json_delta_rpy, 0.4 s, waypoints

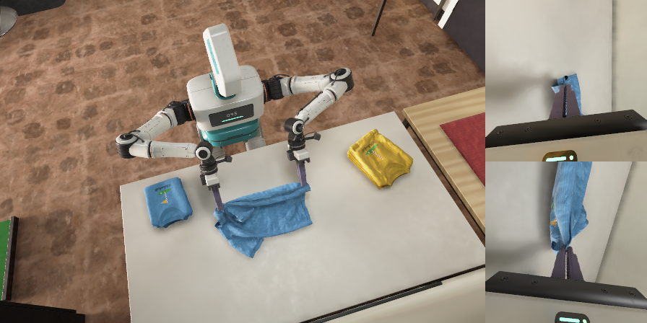R 516 -153 132, 59 0 -80, 80 1 59, 4. L 511 215 130, 59 1 -81, 81 1 59, 4. Base. Camera 1013 -99 1344, -49 7 -87, 26 96 -7

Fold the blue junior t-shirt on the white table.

{"right": {"position": {"x": -47.7, "y": 0.6, "z": -41.7}, "rotation": {"roll": 0.4, "pitch": 5.5, "yaw": 0.0}, "grip": 0.00}, "left": {"position": {"x": -47.6, "y": 0.0, "z": -42.8}, "rotation": {"roll": -0.2, "pitch": 5.5, "yaw": 0.1}, "grip": 0.00}, "base": {"forward": 0.1, "left": 0.0, "turn_left": 0.0}}
